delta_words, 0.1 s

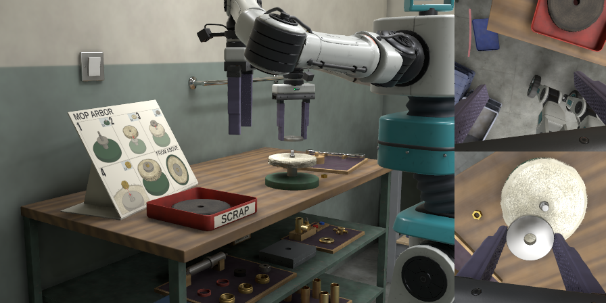R 208 259 1777, 0 100 1, -96 0 -29, 68. L 29 153 1217, 0 100 0, 21 0 98, 128. Base. Camera 1227, 0 17 99, 100 1 0

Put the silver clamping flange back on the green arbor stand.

R left 4 down 8 near 38 tipnear 1 close 10 L right 0 B500500500
